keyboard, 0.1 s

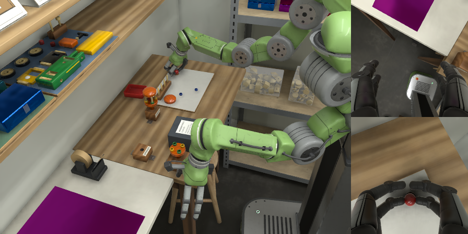R -75 958 1440, -31 91 29, 69 0 72, 4, tips 18 -13 127, 18 7 126, -18 19 130, -18 -17 130. L -22 828 579, -26 97 -2, -8 0 100, 126, tips 18 74 147, 18 -74 147, -18 -74 147, -18 74 147. Base. Camera 979, -4 66 75, 100 7 0

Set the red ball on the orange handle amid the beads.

R> r3 x1
